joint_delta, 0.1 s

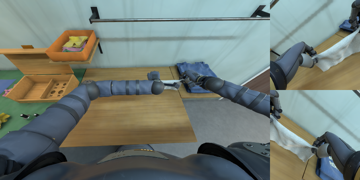R joints 29 80 -50 113 28 -27 59, 540 -360 965, 34 11 -94, 93 9 35, 1, tips 17 42 123, 21 57 125, 4 59 125, -12 53 121, -28 55 110. L joints 66 -3 -91 89 8 -83 91, 542 -167 965, 34 -11 -93, -93 9 -35, 0, tips 16 -43 122, 21 -58 125, 4 -58 124, -13 -54 122, -27 -56 110. Torso joints 753. Base. Head -3 54. Camera 123 -4 1454, 58 -3 -81, -5 -100 0

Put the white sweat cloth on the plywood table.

R420503525503367528609499t500507498i500494498m500498499r500500500l500500500 L469497474504457495526501t500495498i500505499m500501500r500500500l500500500 B500500500 E500500
